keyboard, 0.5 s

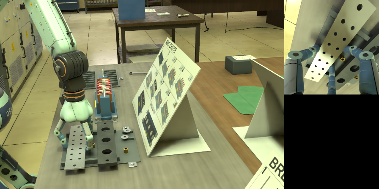R -206 506 875, 0 100 0, 99 0 14, 69, tips 0 -43 147, 35 22 147, -35 22 146. Base. Camera 530, -1 37 93, 100 3 0

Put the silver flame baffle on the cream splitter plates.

> d40 r68 w17 x15 index 1 -1 0 middle -1 -1 0
